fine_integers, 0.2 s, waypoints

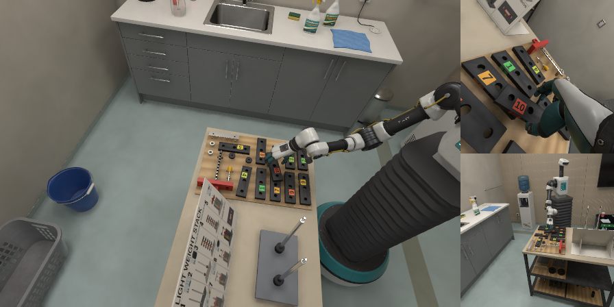R 538 -387 70, -2 -9 -100, 96 -28 0, 59, tips 15 10 124, 24 84 126, 6 83 125, -10 40 66, -21 39 59. Base. Camera 1075 124 1048, -28 -53 -80, -92 39 7
53800,-38723,7044,24617,18552,-1124,5887,1466,983,12412,2389,8391,12557,594,8349,12500,-989,4017,6573,-2150,3879,5942,0,0,0

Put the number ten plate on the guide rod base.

53792,-38854,5301,24695,18526,-1056,5876,1543,947,12444,2327,8322,12561,590,8354,12496,-1026,4061,6529,-2138,3823,5801,1,-1,2
